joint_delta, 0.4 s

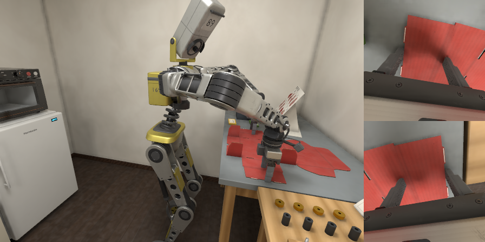R joints 96 46 -120 98 92 -62 49, 449 -231 14, 0 4 -100, 1 -100 -4, 81. L joints 98 45 -123 99 -87 60 -128, 444 224 14, 0 -4 -100, 2 -100 4, 81. Torso joints 434. Base. Camera 279 -882 418, -25 91 -32, 96 27 2

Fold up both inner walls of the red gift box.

R527434477504470440575499 L519438490509460564582499 T504 B500500500
